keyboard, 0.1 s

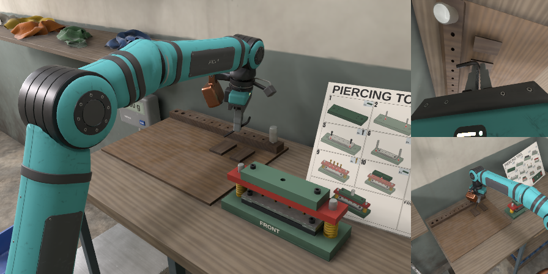R 65 479 1011, -11 99 4, -29 1 -96, 6. Base. Camera 572, -3 45 89, 100 6 0

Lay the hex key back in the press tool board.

> a4 f2 s3 i2 e4 j5 x5
